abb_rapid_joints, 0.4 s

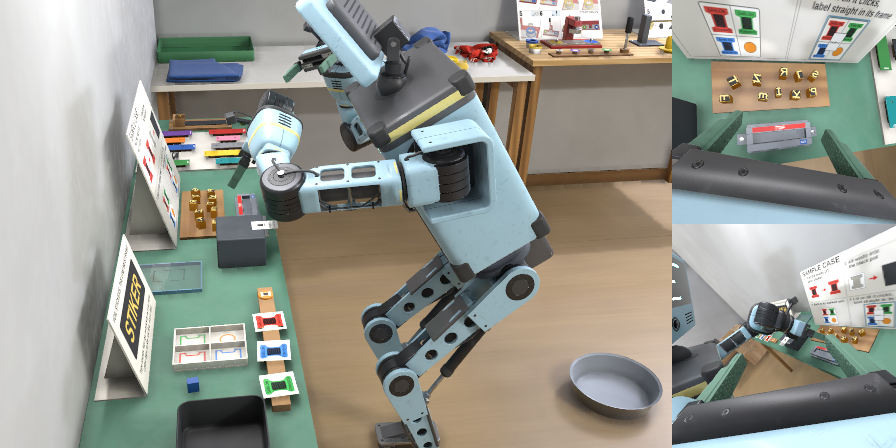R joints 37 50 62 140 -54 85 18, 301 -318 1121, 55 81 -22, 72 -59 -36, 110. L joints 112 -3 -74 96 -127 96 76, 491 -136 921, 45 -21 -87, -28 -96 9, 110. Torso joints 330. Base. Camera 529 1625 1672, -14 -88 -46, -99 15 2
T_ROB_R: MoveAbsJ [37.3,49.9,61.8,139.6,-53.9,84.8,18.2], vmax, fine, tool0;
T_ROB_R: g_MoveTo 110.0;
T_ROB_L: MoveAbsJ [112.5,-3.4,-74.0,96.1,-126.5,96.4,76.1], vmax, fine, tool0;
T_ROB_L: g_MoveTo 110.0;
Set_torso [330.2];
Set_base [0.0,0.0,0.0];

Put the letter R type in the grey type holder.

T_ROB_L: MoveAbsJ [117.1,-10.7,-86.6,91.7,-136.3,98.8,93.5], vmax, fine, tool0;
Set_base [0.0,0.1,0.0];
